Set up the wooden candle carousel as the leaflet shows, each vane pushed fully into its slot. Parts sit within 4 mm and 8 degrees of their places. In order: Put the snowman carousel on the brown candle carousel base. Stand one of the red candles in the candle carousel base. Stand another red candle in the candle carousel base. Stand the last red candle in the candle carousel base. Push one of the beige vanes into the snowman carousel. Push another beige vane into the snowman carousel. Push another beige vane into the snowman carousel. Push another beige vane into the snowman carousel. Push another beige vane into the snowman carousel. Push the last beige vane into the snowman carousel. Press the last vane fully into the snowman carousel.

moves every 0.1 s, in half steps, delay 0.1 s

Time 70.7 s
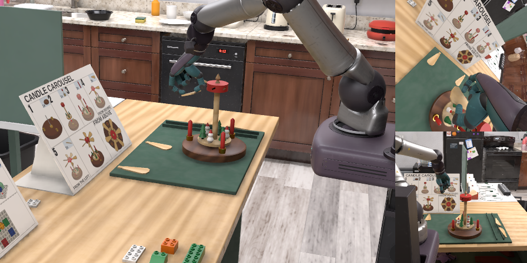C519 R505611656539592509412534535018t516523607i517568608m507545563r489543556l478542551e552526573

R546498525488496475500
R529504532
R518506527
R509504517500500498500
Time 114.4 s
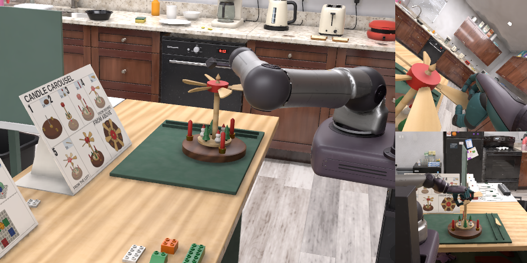C519 R549611678517587545522452585021t516522607i517571608m507545563r490543556l478542551e543574542

R494500504
R490500505
R490500505
R490500505
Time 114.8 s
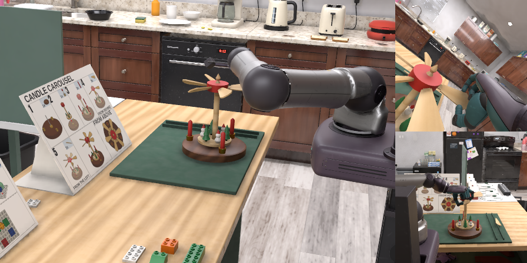C519 R547611678517587545522452585021t516522607i517571608m507545563r490543556l478542551e542575543

R494500504
hold
R500500502
hold
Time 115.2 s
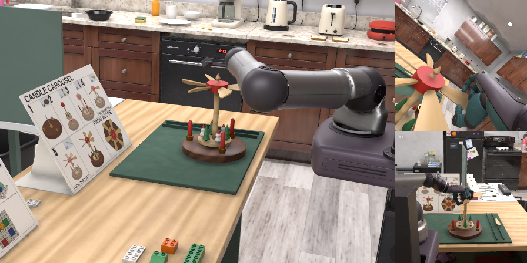C519 R546611679517587546522452585021t516522607i517571608m507545563r490543556l478542551e541575543

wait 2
Rt501505499i501494498
Rt501500500i500499500
Rt500498500i500502500
Rt497495500i499505500
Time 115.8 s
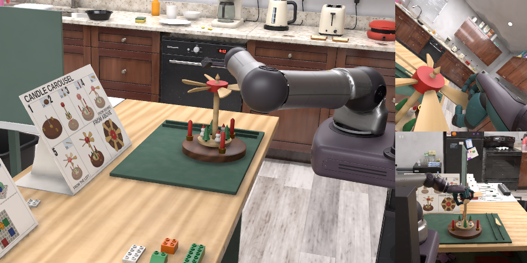C519 R546611679517587545522452585021t517522607i517570608m507545563r490543556l478542551e541575543

Rt498494500i499507500m500499503r500499502l500499501
Rt500497500m500499507r501497503l500500503
Rm500498507r500498506l500499504
Ri500500499m500499507r500499504
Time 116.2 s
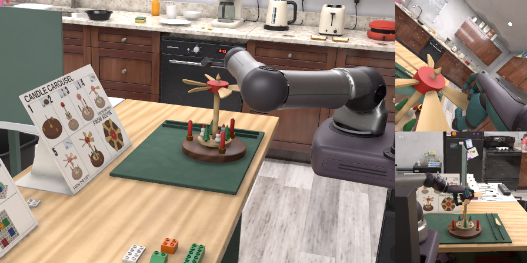C519 R545611679517587545522452585029t515516607i516577608m507544567r490540558l478541553e541575543

Rm500500505r500500503l501497504
Rr500500502l501498503
R502492498r500500502l501499503
R499480492r500500502
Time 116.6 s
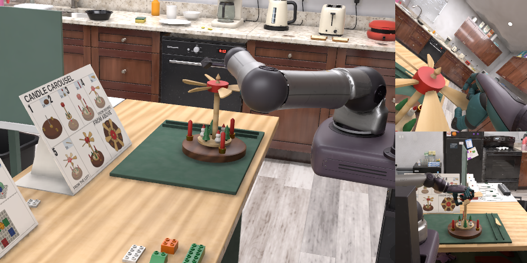C519 R546611679517587545522452585028t516517607i516577607m507543573r490540563l478539558e541575543

R497464486500500502500r500500502l500500502
R497454488500502504500r500500502
R501450508499502508500
R507454540497502512500
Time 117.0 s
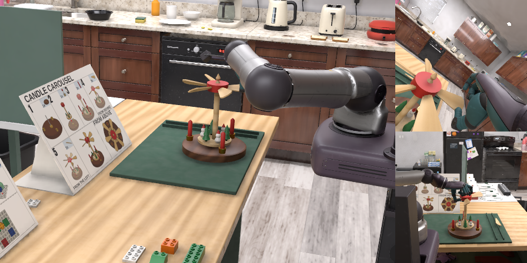C519 R545605677516588545523452584028t516517607i516577607m507544574r490540565l478539560e543574541

R510466577493502517500
R508484606488500521500e463394615
R503508620482498523500
R495530623478496524500
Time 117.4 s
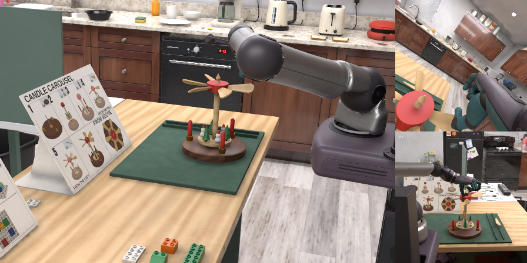C519 R545601692506592539529461587028t516517607i516577607m507544574r490540566l478539560e537555560

R487548617476496522500
R478560610474496522500
R470572601472494522500
R465578595472494522500
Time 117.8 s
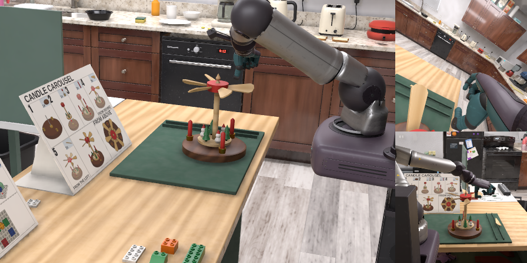C519 R542609710495596526531477592028t516517607i516577607m507544574r490540566l478539560e536542582

R461584589472494522500
R458588585474496522500e509514646
R456592580473496520500
R456596576473498520500
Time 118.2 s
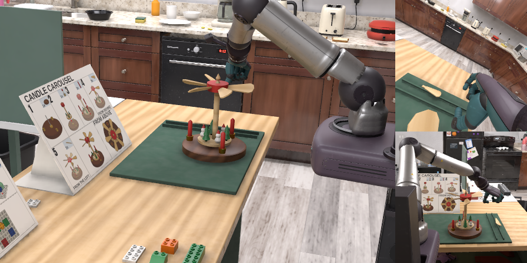C519 R534624725482598509530497595028t516517607i516577607m507544574r490540566l478539560e539539609

R455598574473498520500
R457600571473500520500
R461602563473500518500
R468600553473502518500
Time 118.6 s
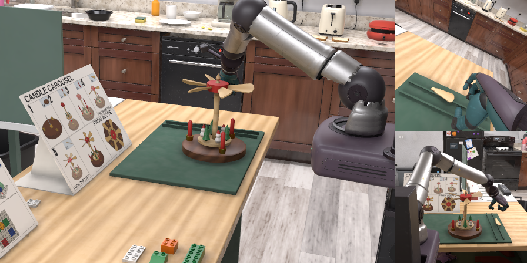C519 R526640738471595493529515595028t516517607i516577607m507544574r490540566l478539560e541548632

R477594536479502516500
R487582517485502511500e512564555
R494564502
R500544498
